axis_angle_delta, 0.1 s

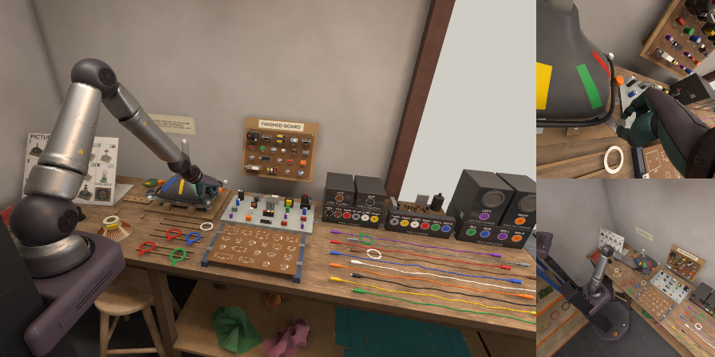R 583 -137 92, 0 -2 -100, 87 -50 1, 5, tips 15 32 124, 16 59 126, 7 45 63, -10 42 56, -22 42 51. Base. Camera -330 -552 708, 87 16 -46, 20 -98 3

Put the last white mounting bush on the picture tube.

position: 0.1 0.0 -1.1; rotation: -0.99 0.13 0.00 1.5; gripper: 0.0; thumb: 0.1 1.0 -0.3; index: 0.1 -1.0 -0.4; middle: 0.0 0.0 0.1; ring: 0.0 0.0 0.0; little: 0.0 0.0 0.1
base: 0.0 0.0 0.0
